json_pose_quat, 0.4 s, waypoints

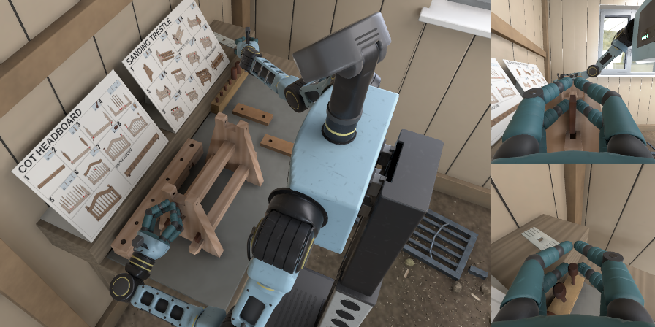R 577 -689 151, 46 -81 -37, -87 -49 0, 1, tips 19 -8 131, 19 9 131, -19 14 129, -19 -14 129. L 400 150 269, -3 -95 30, -100 3 -1, 0, tips 19 8 131, 19 -8 131, -19 -11 128, -19 10 128. Base. Camera -14 578 1201, 26 -55 -80, -91 -42 0
{"right": {"position": [0.577, -0.689, 0.151], "rotation": [0.281, 0.716, -0.417, 0.484], "gripper": 0.001, "thumb": [0.019, -0.008, 0.131], "index": [0.019, 0.009, 0.131], "middle": [-0.019, 0.014, 0.129], "ring": [-0.019, -0.014, 0.129]}, "left": {"position": [0.400, 0.150, 0.269], "rotation": [0.576, 0.411, -0.427, 0.563], "gripper": 0.000, "thumb": [0.019, 0.008, 0.131], "index": [0.019, -0.008, 0.131], "middle": [-0.019, -0.011, 0.128], "ring": [-0.019, 0.010, 0.128]}, "base": [0.000, 0.000, 0.000]}

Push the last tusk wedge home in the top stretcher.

{"right": {"gripper": 0.000, "index": [0.019, 0.008, 0.131], "middle": [-0.019, -0.002, 0.122], "ring": [-0.019, 0.002, 0.122]}, "left": {"position": [0.400, 0.150, 0.260], "middle": [-0.019, 0.004, 0.120], "ring": [-0.019, -0.005, 0.120]}}
